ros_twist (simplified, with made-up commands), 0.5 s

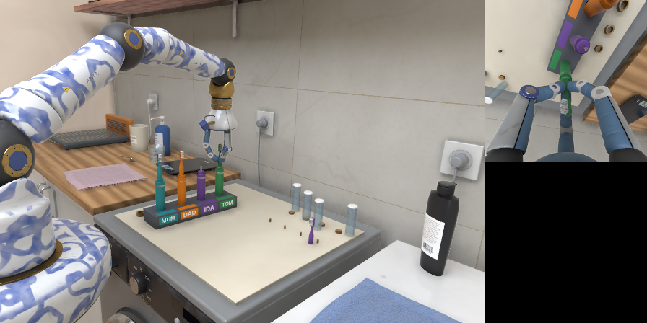R 651 186 164, 2 5 -100, 17 98 6, 5, tips 0 -9 145, 9 5 145, -10 6 146. Base. Camera -28 -634 441, 66 70 -26, 73 -68 3

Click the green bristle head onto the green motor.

twist: {linear: {x: 0.001, y: 0.001, z: -0.006}, angular: {x: 0.00, y: 0.00, z: 0.07}}
gripper: {position: 0.002}
thumb: {thumb_x: 0.000, thumb_y: -0.039, thumb_z: 0.031}
index: {index_x: 0.048, index_y: 0.030, index_z: 0.056}
middle: {middle_x: -0.052, middle_y: 0.030, middle_z: 0.058}
cmd_vel: {linear: {x: 0.000, y: 0.000}, angular: {z: 0.000}}
